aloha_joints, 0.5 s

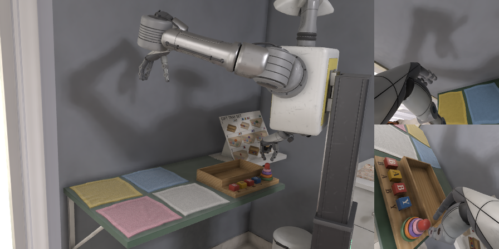R joints 9 93 -95 131 -44 -56 109, 261 -428 133, 5 -25 -97, 99 17 0, 10, tips 15 31 134, 17 66 136, 6 47 80, -11 43 71. L joints 98 38 -68 83 -112 85 -114, 675 -17 528, 0 0 -100, -100 0 0, 104, tips 9 10 133, 25 -112 135, 6 -113 135, -11 -113 131. Torso joints 887. Base. Camera -195 1266 669, 47 -86 -22, -87 -49 4
[1.703, 0.655, -1.182, 1.447, -1.957, 1.476, -1.992, 1.00, 0.009, 0.010, 0.133, 0.025, -0.112, 0.135, 0.006, -0.113, 0.135, -0.011, -0.113, 0.131, 0.162, 1.624, -1.662, 2.280, -0.776, -0.974, 1.905, 0.09, 0.015, 0.031, 0.134, 0.017, 0.066, 0.136, 0.006, 0.047, 0.080, -0.011, 0.043, 0.071, 0.887, 0.000, 0.000, 0.000]

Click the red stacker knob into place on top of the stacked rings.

[1.703, 0.655, -1.182, 1.447, -1.957, 1.476, -1.992, 1.00, 0.009, 0.010, 0.133, 0.025, -0.112, 0.135, 0.006, -0.113, 0.135, -0.011, -0.113, 0.131, 0.146, 1.698, -1.584, 2.161, -0.960, -0.653, 2.265, 0.00, 0.017, 0.040, 0.135, 0.018, 0.056, 0.136, 0.006, 0.047, 0.080, -0.011, 0.044, 0.071, 0.887, 0.000, 0.000, 0.000]
